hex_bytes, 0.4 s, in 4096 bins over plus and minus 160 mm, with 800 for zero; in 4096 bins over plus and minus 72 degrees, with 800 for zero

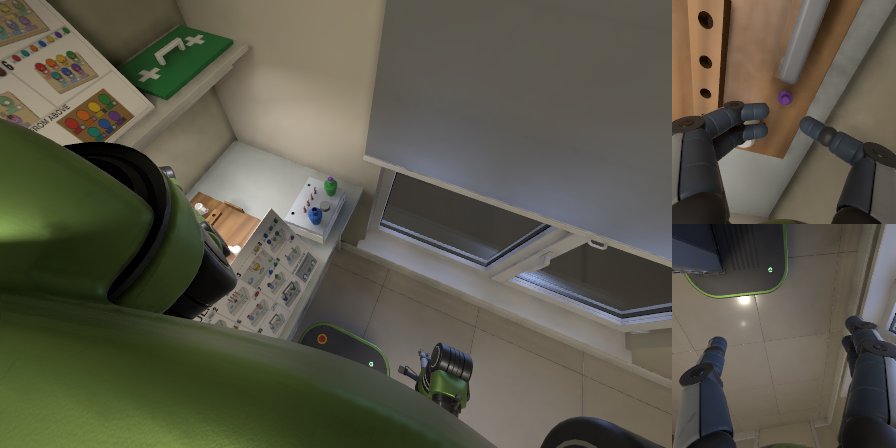R 251 921 -48, 5 99 10, 42 -11 90, 126, tips 0 -75 146, 12 74 147, -12 74 147. L -603 851 502, 0 100 0, -98 0 22, 30, tips 0 24 129, 12 -22 130, -12 -23 130. Base. Head 25 62. Camera 915, 0 88 47, 100 0 0

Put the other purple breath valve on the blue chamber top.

80080080080080080000080080080080080080080080080080380D9FD801801807C30800800800800800800800800800800800800800800
